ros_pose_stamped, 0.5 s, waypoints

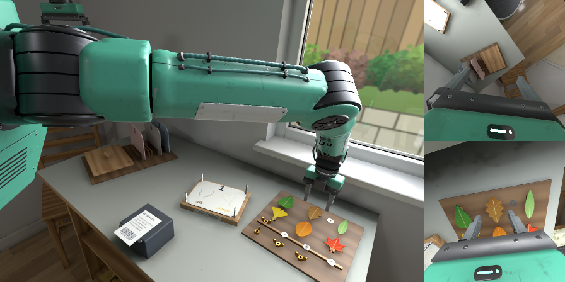R 385 -821 65, 0 1 -100, -66 -75 0, 63. L 606 19 541, 0 0 -100, 0 100 0, 110. Base. Camera -252 -444 614, 90 -1 -45, -1 -100 1
right_pose: {position: {x: 0.3848, y: -0.8211, z: 0.0649}, orientation: {x: -0.936, y: 0.352, z: 0.001, w: 0.003}}
right_gripper: {position: 0.0627}
left_pose: {position: {x: 0.6059, y: 0.0190, z: 0.5411}, orientation: {x: 0.000, y: -1.000, z: -0.001, w: 0.001}}
left_gripper: {position: 0.1100}
base: {forward: 0.0000, left: 0.0000, turn_left: 0.000}

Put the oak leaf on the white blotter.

right_pose: {position: {x: 0.3846, y: -0.8226, z: 0.0249}, orientation: {x: -0.936, y: 0.352, z: 0.001, w: 0.003}}
left_pose: {position: {x: 0.6063, y: 0.0187, z: 0.5408}, orientation: {x: 0.000, y: -1.000, z: -0.002, w: 0.001}}
